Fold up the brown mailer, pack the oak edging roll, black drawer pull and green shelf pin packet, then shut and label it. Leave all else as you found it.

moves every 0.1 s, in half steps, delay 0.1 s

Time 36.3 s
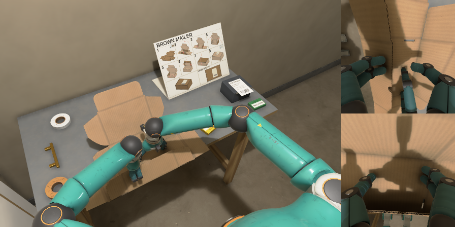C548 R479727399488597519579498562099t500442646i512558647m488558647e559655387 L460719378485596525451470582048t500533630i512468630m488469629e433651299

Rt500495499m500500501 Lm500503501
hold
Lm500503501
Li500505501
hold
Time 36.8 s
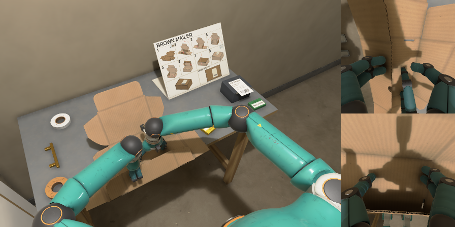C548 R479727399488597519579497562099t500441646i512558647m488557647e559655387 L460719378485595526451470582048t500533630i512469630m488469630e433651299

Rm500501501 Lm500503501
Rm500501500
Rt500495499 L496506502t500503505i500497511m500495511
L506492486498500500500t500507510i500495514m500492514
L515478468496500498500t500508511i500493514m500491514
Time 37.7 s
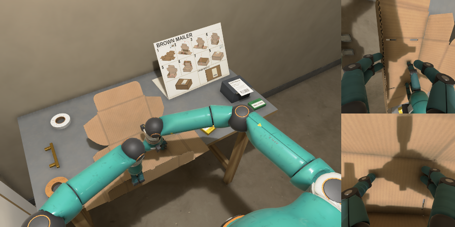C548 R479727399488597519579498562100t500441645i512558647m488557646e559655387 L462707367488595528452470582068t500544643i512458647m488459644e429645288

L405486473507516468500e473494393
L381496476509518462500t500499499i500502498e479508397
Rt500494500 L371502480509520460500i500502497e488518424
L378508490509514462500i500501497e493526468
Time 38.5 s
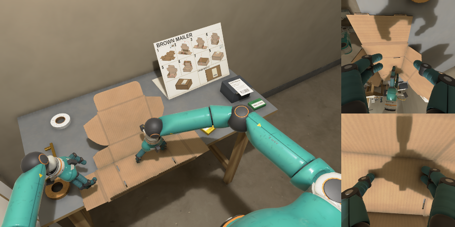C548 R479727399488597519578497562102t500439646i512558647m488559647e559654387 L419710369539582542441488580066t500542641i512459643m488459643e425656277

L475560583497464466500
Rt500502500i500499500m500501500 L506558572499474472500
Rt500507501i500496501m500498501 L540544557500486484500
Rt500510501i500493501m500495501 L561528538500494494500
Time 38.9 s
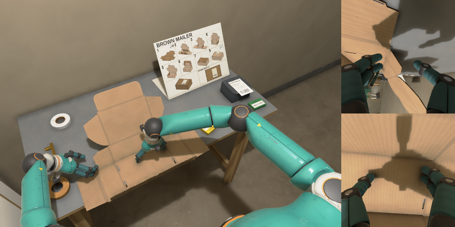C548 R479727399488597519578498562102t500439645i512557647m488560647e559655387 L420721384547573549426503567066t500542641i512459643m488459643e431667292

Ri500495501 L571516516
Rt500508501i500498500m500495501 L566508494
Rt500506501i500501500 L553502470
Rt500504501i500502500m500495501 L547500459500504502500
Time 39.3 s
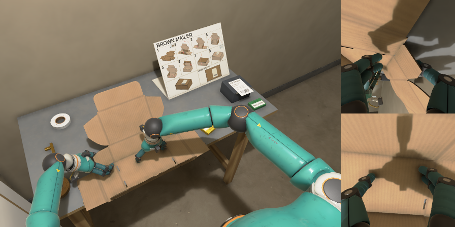C548 R478728399487597519578498562099t500441645i512553648m488561646e559655387 L434722383547573550425503566066t500542641i512459643m488459643e427666284

Ri500503500m500496501 L551500462502510506500
Rt500503500i500503499 L555498480504514510500
Rm500497501 L560500502504516514500
Rt500502500i500502499 L561500522506516516500
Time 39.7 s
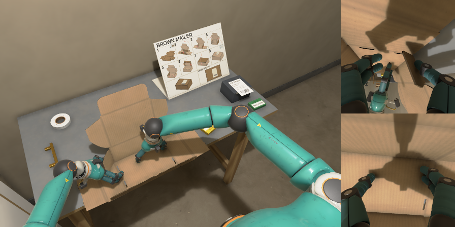C548 R478728399487597519578498562101t500440645i512555647m488560645e559655387 L444722377545575548430496571067t500543641i512459643m488459643e425663277

Rt500502501 L555502534504514512500
L545502535502512510500t500498501e509494540
L527500525502508506500e507492528
L510502514
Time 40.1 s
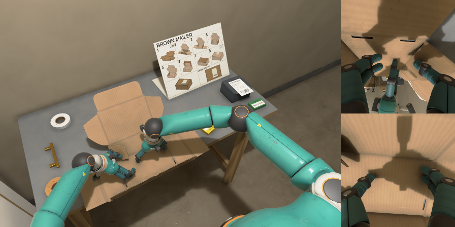C548 R479728399488597519578498562102t500439645i512557647m488560645e559655387 L456722383543577547438487578065t500541642i512459643m488459643e427661284

hold
L498502504500500500500
Lt500501500
Lt500501499
hold
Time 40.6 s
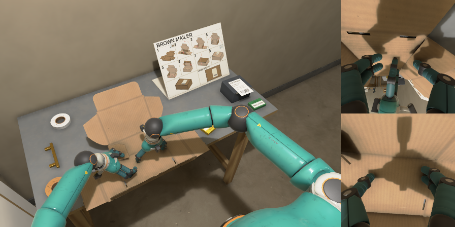C548 R479728399488597519578498562102t500439645i512557647m488560645e559655387 L456722384543577547438487578065t500541642i512459643m488459643e427661284

Ri500501500 L498504502
L498506502t500501500
Lt500502500
hold
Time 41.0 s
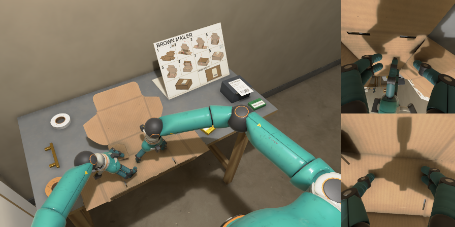C548 R479728399488597519578498562102t500439645i512557647m488560645e559655387 L456722384543577547438487578065t500541641i512459643m488459643e427661284

hold
hold
hold
L478500485498500498500
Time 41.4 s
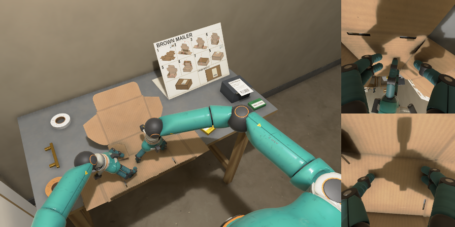C548 R479728399488597519578498562102t500439645i512557647m488560645e559655387 L456722384543577547438487578066t500542641i512459643m488459643e427661284

L455494463498498494500
L440488444496498490500
L438482432494498488500
L438476420492498486500t500499501
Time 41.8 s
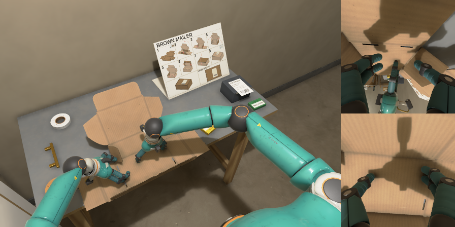C548 R479728399488597519578498562102t500439645i512557647m488560645e559655387 L446720374546576546437492577067t500543641i512459643m488459643e425659273

L445472410490500484500
L463476401492504488500t500499500
L483484396494508492500
L507496394498510496500
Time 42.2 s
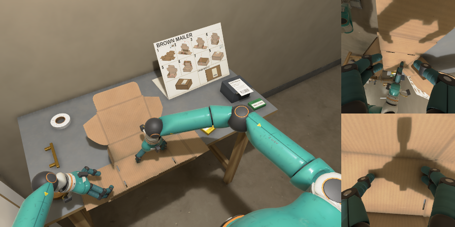C548 R479728399488597519578498562102t500439645i512557647m488560645e559655387 L437714352553574541437502578066t500542642i512459643m488459643e424654256

L525506393500510498500
L543516401496508498500
L558522420494506498500
L569526464496504496500
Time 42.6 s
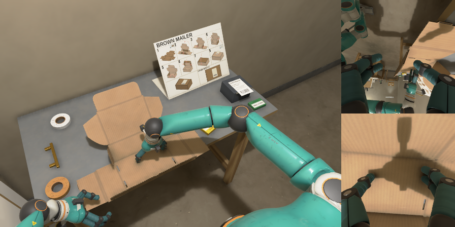C548 R479728399487597519578498562102t500439645i512557647m488560645e559655387 L444715330556575536442504582066t500542641i512459643m488459643e427645240

L572524508
L551518546498502498500
Re500516502 L524510569e484532557
L498506574
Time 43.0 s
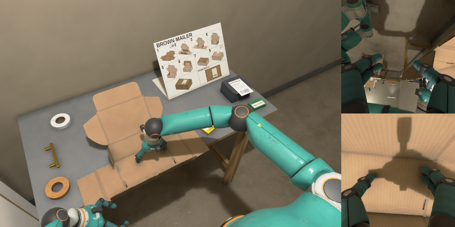C548 R479728399487597519578498562102t500439645i512557647m488560645e559655387 L457719333558574534444506582066t500542641i512459643m488459643e425649246

L486502568
L498500564
L518502559t500501500
L540504551
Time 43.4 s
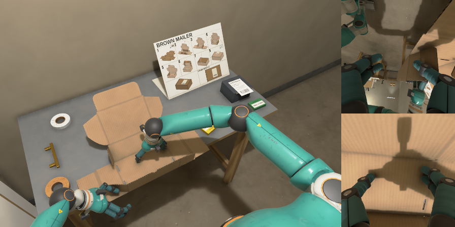C548 R479728399487597519578498562102t500439645i512557647m488560645e559655387 L457719347558574534444506582065t500541641i512459643m488459643e424655258

L553506540
L559506532
L553504526
L537504517
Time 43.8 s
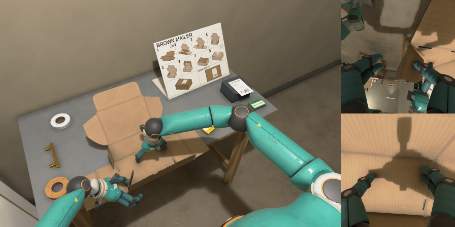C548 R479728399487597519578498562102t500439645i512557647m488560645e559655387 L468720355558574534443506582067t500542641i512459643m488459643e424658265

L518504509t500500501
hold
hold
hold
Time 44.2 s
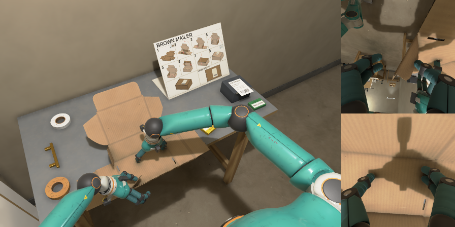C548 R479728399487597519578498562102t500439645i512557647m488560645e559655387 L472720357558574534443506582067t500543642i512459643m488459643e424658267

L472500495i500505493m500505493
L442494488
L427478482i500504493m500504493
L427460478500502502500i500504493m500504493
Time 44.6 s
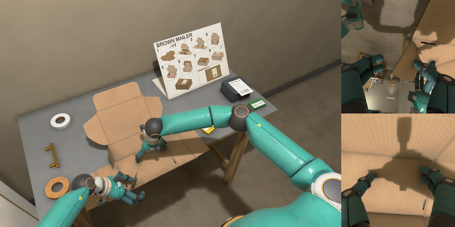C548 R479728399487597519578498562102t500439645i512557647m488560645e559655387 L464719354558574534443506582062t500543642i512464637m488464637e423657262

L435448476506506506500t500499500i500501499m500501499
L441448476512514512500t500491497i500504500m500504500
L441474476525528523500t500497496i500502498m500502498
L441502476537542535500t500495491m500502496
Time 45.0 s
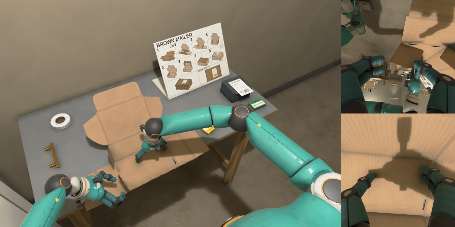C548 R479728399487597519578498562102t500439645i512557647m488560645e559655387 L450708348555576536450495587054t500538641i512467634m488467634e424651254

L439522476543550543500t500497491e507486464
L437526476543554545500t500496492
L437528476541556547500t500495497i500501499m500502499
L437530476540554549500t500493501i500507498m500507498
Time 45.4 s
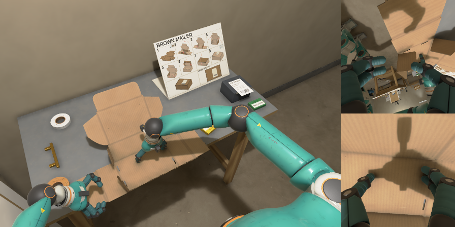C548 R479728399487597519578498562102t500439645i512557647m488560645e559655387 L437712342544580541494457590048t500533630i512469631m488469630e425649247

L441532478535552547500t500500499i500499500m500500501
L447540482529546543500i500498500m500498501
L464558489519530529500
L480572499508516514500
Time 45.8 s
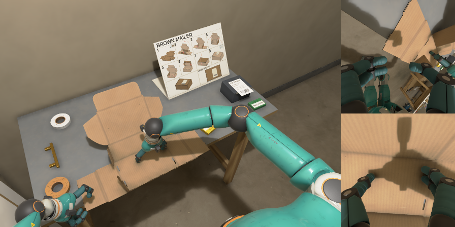C548 R479728399487597519578498562102t500439645i512557647m488560645e559655387 L425720338533582547541443571045t500532630i512469630m488470631e426650243

L500568514502506504500
L517554525500502502500
L527528533
L535502535500502500500
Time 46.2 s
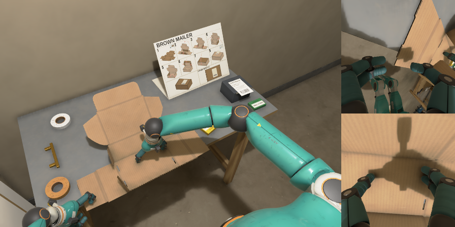C548 R479728399488597519578498562102t500439645i512557647m488560645e559655387 L426733341533582547547443568047t500533629i512469630m488469631e424657248

L531472527500512500500e498490516
L523450519500524500500
L521436519500538500500
L525432523500548498500
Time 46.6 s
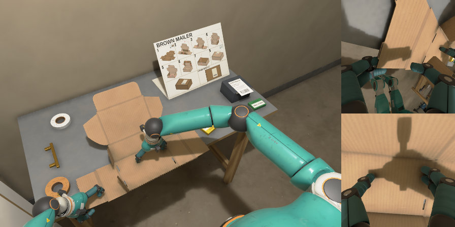C548 R479728399487597519578498562102t500439645i512557647m488560645e559655387 L432725346538582543555443561047t500533629i512468630m488469631e424655252

L529430533500544500500
L537434545500532500500i500501500
L548440549498518500500
L556450548498508500500
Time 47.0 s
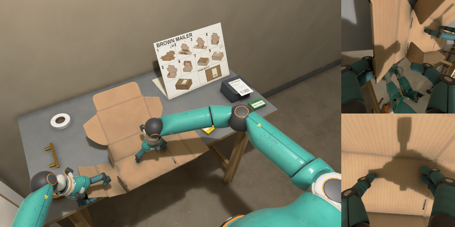C548 R479728399487597519578498562102t500439645i512557647m488560645e559654387 L440710352549582530570443543048t500533629i512468630m488468631e424656263

L563458546
L567466546
L569476546
L567486544e505498540
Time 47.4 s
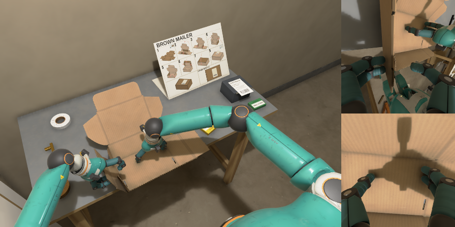C548 R479728399487597519578498562102t500439645i512557647m488560645e559655387 L455700362549582529571443542048t500533629i512468630m488468631e425655273

L549494533i500501500m500501499e505496532
L531500521e505498522
L514500512
Lm500501500
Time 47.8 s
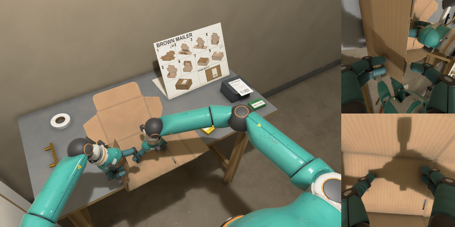C548 R479728399488597519578498562102t500439645i512557647m488560645e559654387 L465699368549582529571443542047t500533629i512468631m488469630e425654278

Li500502500
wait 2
Lm500499500
L496502502
L488498498
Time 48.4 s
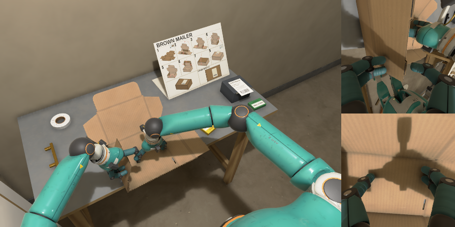C548 R479728399487597519578498562102t500439645i512557647m488560645e559655387 L465699368549582529571443542047t500533629i512469631m488469630e425654278

L468486487
L447472476
L433456468
L431444468
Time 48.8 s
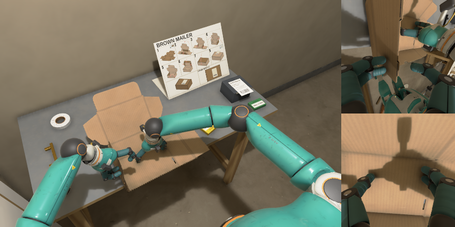C548 R479728399487597519578498562102t500439645i512557647m488560645e559655387 L457694363549582529571443542047t500533629i512469631m488468630e425651272

L441446476
L460458485i500499500
L480478495m500500501
L492494500
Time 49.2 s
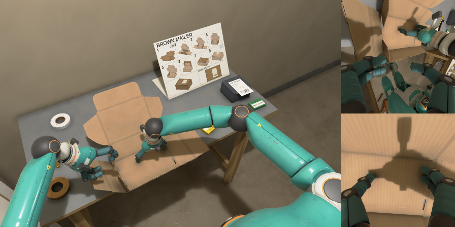C548 R479728399487597519578498562102t500439645i512557647m488560645e559655387 L446683358549582529571443542047t500533629i512469631m488468630e425648268

hold
hold
R506520502t500506501i500496500m500496501 L515504520497502518500t500502504i500495506m500495506
R508502500502500496500t500516502i500489501m500489503 L531506535493504536500t500506511i500491515m500491515
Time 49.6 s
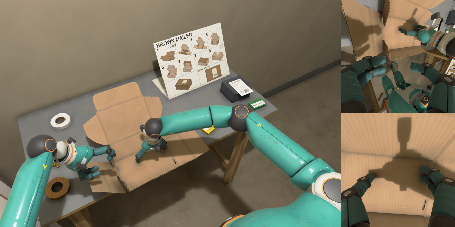C548 R479728399488597519578498562102t500439645i512557647m488560646e559654387 L446683359545585528574447542049t500533630i512467632m488467632e425647270

R510464500502500496500t500528500i500480500m500480502 L544506549492506550500t500513515i500491513m500491513
R516422504504500496500t500535497i500476499m500475500 L548508553492506558500
R528400511t500526495i500480498m500479498 L550510552492506562500i500495503m500495503
R541410517500502498500t500483500i500505499m500504498 L548516551494506556500i500496502e539474595
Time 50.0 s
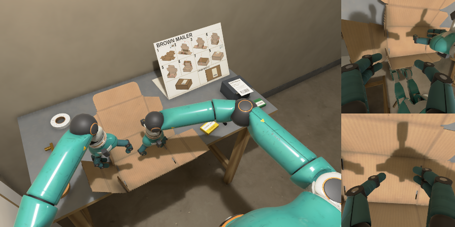C548 R483713400490597520578495562044t500473643i512533646m488535647e563646389 L455685370508598521590484541072t500546645i512457645m488457645e430643288

R530448515t500480502i500508496m500506496 L531514533497504534500
R510486504498502500500t500490498i500508500m500507500 Lt500501500
R498500498t500514494i500495500m500493500
Rt500502498i500502500m500501500
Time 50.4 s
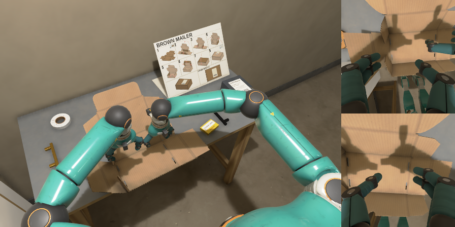C548 R486706401490598520579496561061t500461643i512539645m488540645e567642391 L459687374493598519592499539076t500547645i512454646m488454646e433641295

Rt500503501i500496498m500495498
R502500502t500494501i500505500m500505500 L502500502500500500500
R518484505496508502500t500496499i500503499m500504499 L512520514498500506500
R542466515490522506500i500503499m500503499 L529548533496502514500
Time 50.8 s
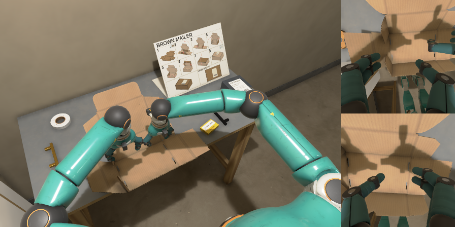C548 R488705402490598519581497559063t500460643i512540644m488540645e569641391 L460688375491598519592500539076t500547646i512454647m488454646e434641297

R557474522480540511500m500501498 L537578543498502512500
R559494524470556513500 L533598541
R555506520466566515500 L517608527
R555508520467568517500 L506610514500500500500
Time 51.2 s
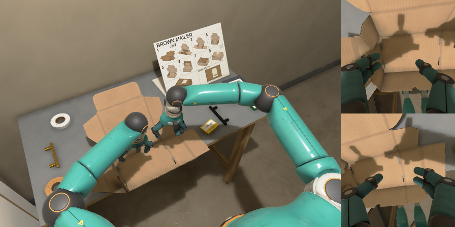C548 R500702407485599505597514522065t500458642i512541643m488541643e584641397 L466708383486597518592506539076t500547646i512454647m488454646e438650308

R557510520465568517500 L504598506
R559510520465570517500 L502578502
R557510520467570517500 L500556500
R557510518465568517500e592508503 L500542498
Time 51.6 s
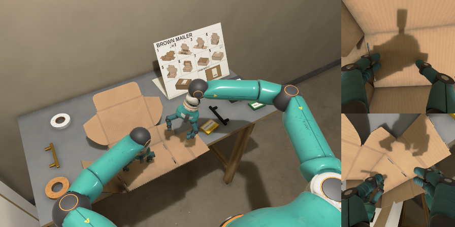C548 R512704411470595491590525465065t500458641i512541643m488541643e603645401 L466726384486597518592506539076t500547646i512454647m488454646e439660309

R551512522465566517500e586508497 L500528498
R545516531467566517500 L498530498
R518526553466562515500 L498532498
R486536580468554515500
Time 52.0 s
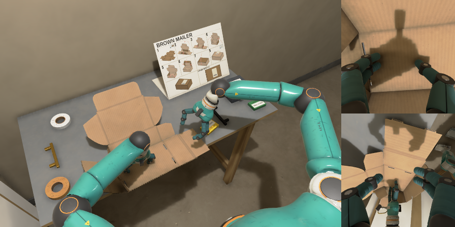C548 R521707418452587487558520421066t500458641i512541643m488541643e618649401 L467726384488597520592504539074t500545645i512454647m488453646e439661308

R461544595470546515500 Lt500503501
R449550598468542515500 Lt500504501m500501501
R450552578470534515500 L496530496
R456550551474524515500
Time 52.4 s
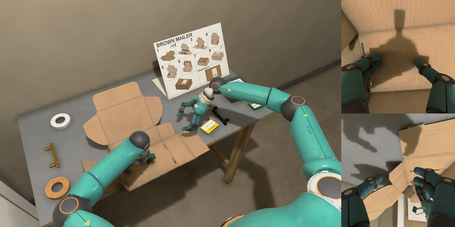C548 R511717437439577484529503404066t500458641i512541643m488541643e606661402 L467727385488597520592503539074t500545645i512454647m488453646e439661308

R471534529484514510500 Lt500505501m500501501
R488514510494506504500 Lt500505502
R496502504 Lm500502501
Lt500506502
